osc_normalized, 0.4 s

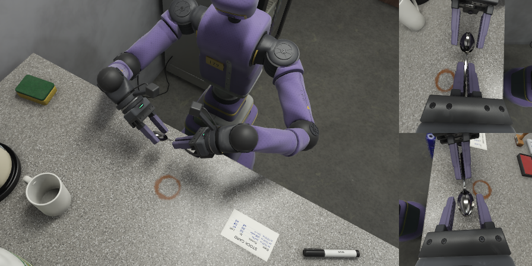R 451 -7 1004, 13 85 -51, 94 5 34, 36. L 447 51 1006, 24 -81 -54, -94 -6 -33, 6. Camera 803 267 1786, -45 -21 -87, -50 86 6

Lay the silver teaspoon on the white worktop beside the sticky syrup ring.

[0.002, 0.002, 0.003, -0.003, 0.004, 0.000, 0.12, 0.000, 0.000, 0.000, 0.000, 0.000, 0.000, 0.79]
